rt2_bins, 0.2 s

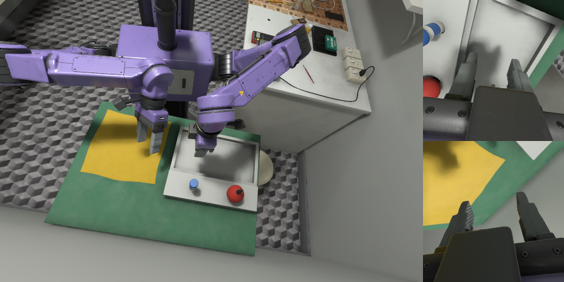R 413 -58 122, 59 -17 -79, 69 62 38, 62. L 431 100 137, 2 -7 -100, -100 8 -3, 44. Base. Camera 652 26 698, -39 18 -90, 8 98 16

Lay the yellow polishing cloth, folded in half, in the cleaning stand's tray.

0 121 105 123 139 143 106 98 123 111 121 130 128 123 143 128 128 128
